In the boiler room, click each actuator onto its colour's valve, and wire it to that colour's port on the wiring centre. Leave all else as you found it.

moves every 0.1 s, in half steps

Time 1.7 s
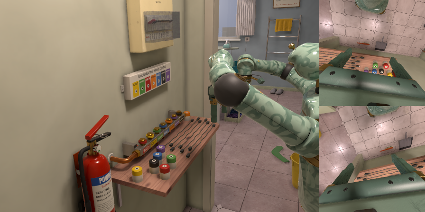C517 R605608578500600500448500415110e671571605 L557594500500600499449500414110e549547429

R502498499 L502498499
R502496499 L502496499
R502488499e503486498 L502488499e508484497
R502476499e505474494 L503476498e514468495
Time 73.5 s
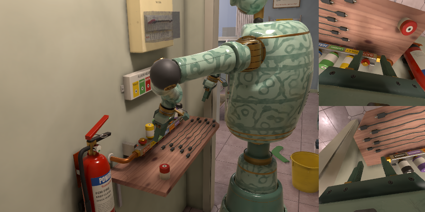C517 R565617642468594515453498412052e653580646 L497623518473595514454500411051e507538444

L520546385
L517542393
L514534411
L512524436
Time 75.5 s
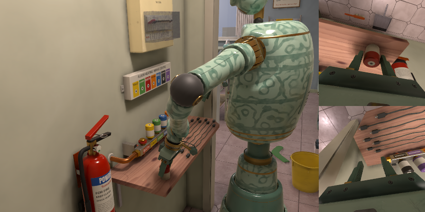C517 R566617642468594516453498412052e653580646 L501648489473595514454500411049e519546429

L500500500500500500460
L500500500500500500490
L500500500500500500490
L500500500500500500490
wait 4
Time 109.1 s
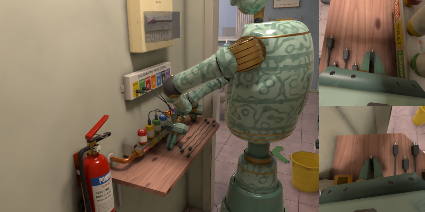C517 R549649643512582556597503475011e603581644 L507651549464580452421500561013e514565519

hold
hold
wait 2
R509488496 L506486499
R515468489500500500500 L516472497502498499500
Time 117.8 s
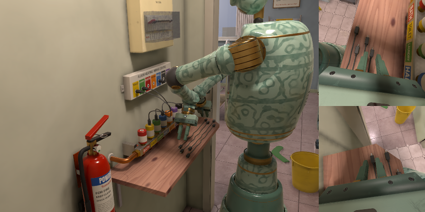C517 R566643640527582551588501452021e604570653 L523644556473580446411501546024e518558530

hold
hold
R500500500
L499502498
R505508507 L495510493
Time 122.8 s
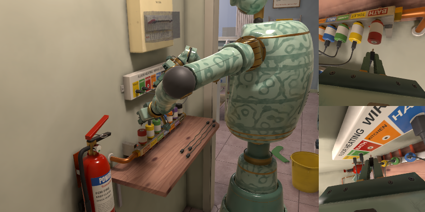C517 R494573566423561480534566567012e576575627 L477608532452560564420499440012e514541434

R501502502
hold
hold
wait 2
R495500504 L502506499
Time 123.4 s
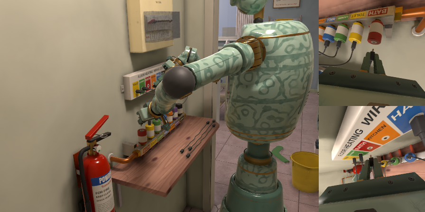C517 R494573567423561480535566567012e577576627 L477609532452560564420499440012e514541434

R488500507 L502512499502500499500
R486500508 L502516499
R486500508 L500514500
R488498507 L500512500
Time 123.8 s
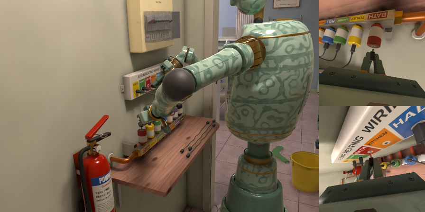C517 R491574568423561480535566567012e576575627 L478612532452560564420500440012e514543434

R490498507 L500510500
R491500504 L502510499
R491500504 L502512499
R485498506500502500500 L500518500
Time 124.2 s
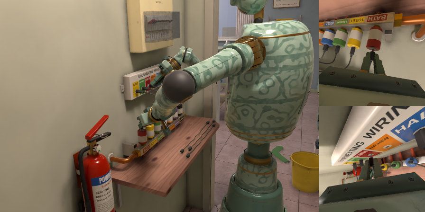C517 R489574569423561480535566567012e576574627 L478614532452560564420500440012e514544435

R477498512501504502500 L500526500497500499500
R462500518502506506500 L498538501493500494500
R452502521504506509500 L498546501490500491500
R460502517503506507500 L498542501
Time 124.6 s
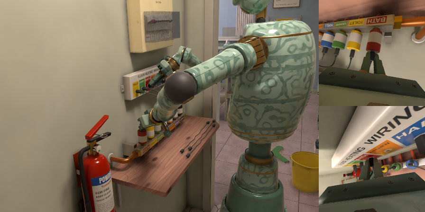C517 R488573571422560481535566567012e575573627 L478616532451560564420498440012e513546436

R461502517 L498538501
R479502507499504503500 L499522498496500491500
R496500500498500501500 L499504498499500494500
R499500498 L499500498
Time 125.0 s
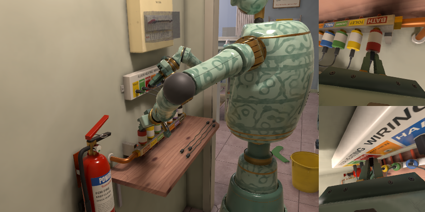C517 R488573571423561480535566566012e575573627 L478616532452560564420500440012e514546435

R499500498500500500500
hold
hold
R497500499500500500512 L497500499501500502512
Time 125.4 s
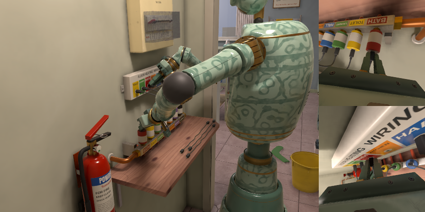C517 R488573571423561481536566566012e575573627 L478616532453560564420500440017e514546435

hold
hold
hold
R504498500 L504498498
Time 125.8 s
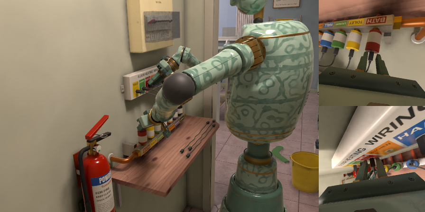C517 R487573570423561481536566566024e575573627 L477616531452560564420500440024e514546435

R516486502500502500500 L514496487497502499500
R532474504499506498500 L525494472493504499500
R561464500489512500500 L547492453487506499500e523470466
R588462497480518504500 L570494444480510500500
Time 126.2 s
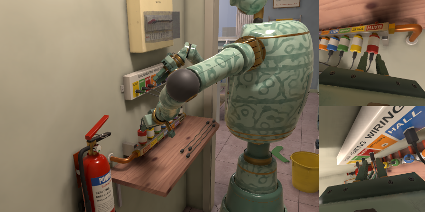C517 R496568570422560482539569561024e576573629 L484615525455564562418497443024e517543431

R604476494466524508500e550550505 L584500447476516500500
R608490499460526508500e565566500 L589508453471518499500
R606500533465530495500 L588522462464522498500
R594502573476532480500 L583532471458524498500
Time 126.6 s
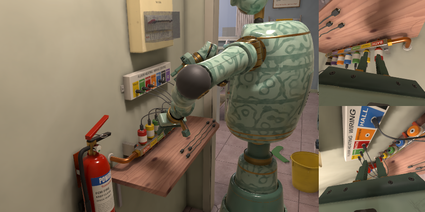C517 R518566574418555484548581534024e587583631 L502617515463577552411486457024e523539424

R571502604490528463500 L567536484455524497500
R551504618504522453500 L552538495455522497500
R539508620510520448500 L541538504458520498500e445524565
R538518619514520446500 L539538509458520498500
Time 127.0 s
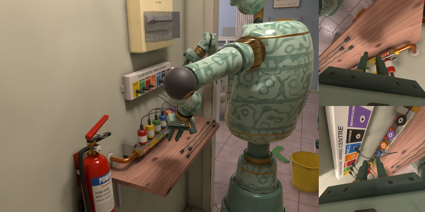C517 R528568598438579497576560525024e592571646 L513625514470590531405477477024e515542433

R547534608515524450500 L540538518458520498500
R555554596518530455500 L542536526456520499500
R560580579520534461500e535468531 L545538535455520497500
R564600562523536466500e529490516 L547536543454522498500
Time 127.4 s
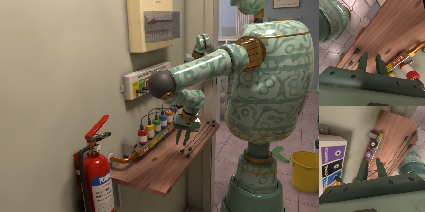C517 R540581616467593518594531513024e600557658 L521633520474596506403474499024e502548457

R567616543523538473500e522494510 L545532548455522497500
R566620532525538478500e509504501 L542528552457520497500
R566622526524538479500e499516494 L537528551457520497500
R564624522522538480500e491520489 L531526552455520497500
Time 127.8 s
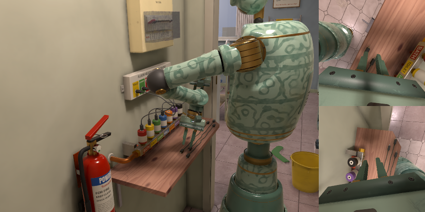C517 R551604622488592538598516492024e603559658 L528638529475595482404478519024e499553491

R557624521520540481500e488530481 L520524550455522497500
R554624518519540479500e488546472 L507522551456522495500
R550620515515538480500 L489518544459520491500
R545610513514536483500 L475510537464518492500
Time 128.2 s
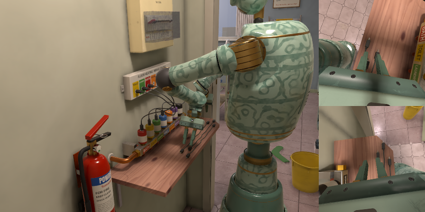C517 R563633627517585550593504463024e600567653 L528643541473585455409493540024e507556515

R534584509510528489500 L471506528473514494500
R522554506506518493500 L476504519483508496500
R512524502503508497500 L486502508490504498500
hold
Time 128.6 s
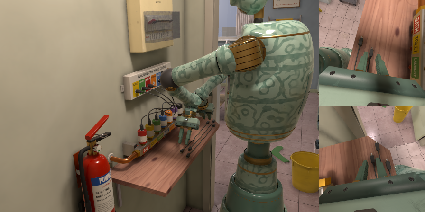C517 R567643628527581551588501452024e600573649 L524644544473580446411501546024e512558522

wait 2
R500500500
hold
R503504503 L498504494
R508512509 L494512487
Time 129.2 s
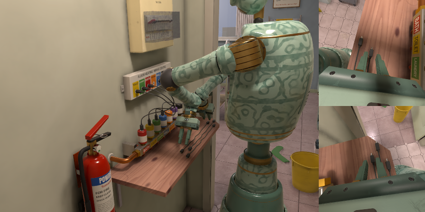C517 R567643628527582551588501452024e600574649 L524644544473580447411500546024e512558521

R510520513 L496520485
R507524512 L496524486
R505526507 L496526491
R503524503 L498524494
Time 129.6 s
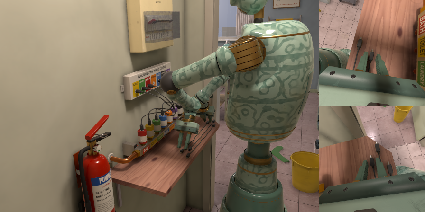C517 R569648631527582551588501452024e603576649 L523649541473580446411500546024e512561519

R503518501 L499518498
hold
hold
hold
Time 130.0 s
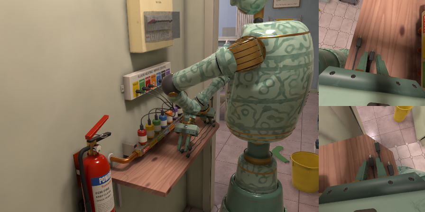C517 R569651631527582551588501452024e603577648 L523652541473580447411500546024e513563519

R500498500500500500476 L499498498500502500476
hold
hold
hold
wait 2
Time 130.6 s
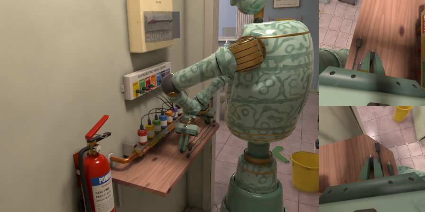C517 R569651631527582551588501452012e603577648 L523651541472580447412500547011e513563519

R499482498 L503484501
R498464494499502503500 L507464501502502499500
R488438483493508509500 L523442499505512496500
R480422469486516519500 L544430496509522492500
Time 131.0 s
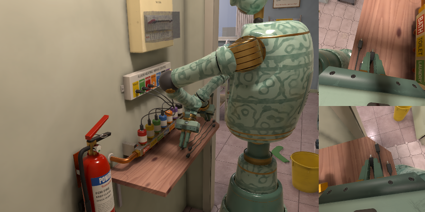C517 R568646630526582550587502451012e603573650 L524647541472581448412500548011e510558519

R470414456481522528500 L558422497514532487500
R466420445477526532500e502468521 L562420502519538483500e477454482
R464434437473526533500 L550416515520540481500e478456479
R464448431472526536500 L534412529520538481500e479456476
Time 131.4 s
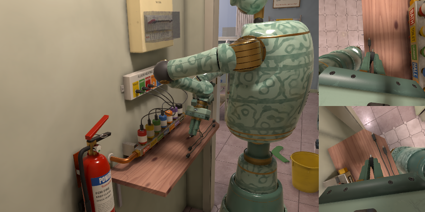C517 R561627619513594532576511436012e603566655 L536628542470590468429501570011e505548515

R463458424472526536500 L515408539521538482500e478454468
R463462418472524536500 L500402541522538484500e476454458
R462460407469522535500 L489398540524540485500
R463454403467522536500 L483394536528540488500
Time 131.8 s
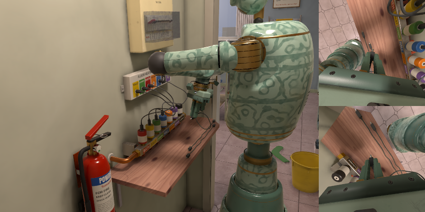C517 R554619602491599511560514421012e602568654 L537609550476597490450497587012e500538507

R462450401467522536500 L479392533528540490500
R462452406470522537500 L478394529530540494500
R461458419471520539500e496536471 L481404526532540497500
R462464438471520539500e516544476 L486418523533540501500
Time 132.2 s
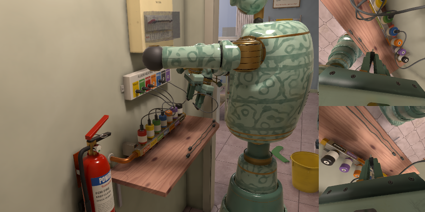C517 R546609583467594493543509410012e599573649 L533587556482597517476479595012e496532492

R464476467474520540500 L494442522533538505500
R460486493478520540500 L497460523535536511500e501550447
R448494516481520541500 L480474530536534517500e505566446
R433498531484520538500 L454484539535530522500e510570443
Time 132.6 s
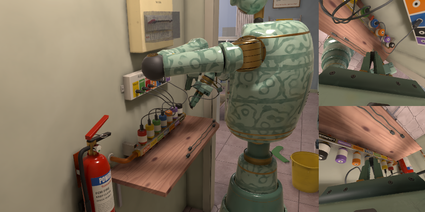C517 R537605580441579485528503404012e608580647 L531578561484588544503456590012e496540481

R415500545488520533500 L419490550535522526500
R403500553490520528500 L396492558535516531500
R406502554493520525500 L390496558531514532500
R417500549493518520500 L398496552526510530500
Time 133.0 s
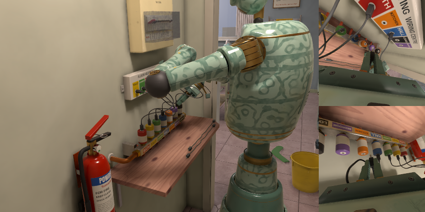C517 R518604590424564489514499401012e611582646 L513577573476572565526440576012e500552471

R440504537497512514500 L422496540519506520500
R464506522499506509500 L448498527512504512500
R485508511 L473500514
R496504506 L491500504503500503500
